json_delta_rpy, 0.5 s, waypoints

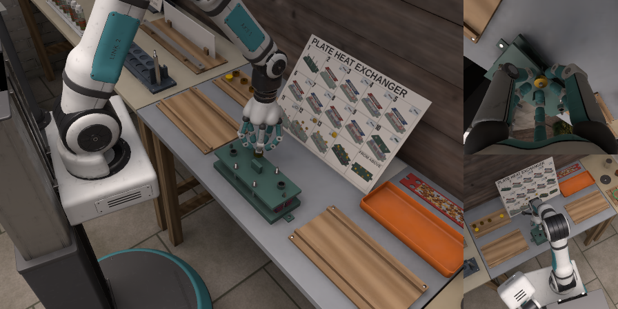R 483 3 101, -8 -9 -99, 14 -99 8, 35, tips 0 -26 147, 25 -8 146, 15 20 146, -17 20 147, -25 -8 147. Base. Camera 50 -701 886, 31 63 -71, 90 -43 2

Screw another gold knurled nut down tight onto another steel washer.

{"arm": {"position": {"x": 84.8, "y": 179.7, "z": 15.6}, "rotation": {"roll": 2.8, "pitch": -2.2, "yaw": 28.8}, "grip": 0.25, "thumb": {"thumb_x": 0.0, "thumb_y": -2.0, "thumb_z": 0.0}, "index": {"index_x": 2.0, "index_y": -1.0, "index_z": 0.0}, "middle": {"middle_x": 1.0, "middle_y": 2.0, "middle_z": 0.0}, "ring": {"ring_x": 0.6, "ring_y": 1.7, "ring_z": -0.6}, "little": {"little_x": -2.0, "little_y": -1.0, "little_z": 0.0}}, "base": {"forward": 0.0, "left": -0.1, "turn_left": 0.0}}
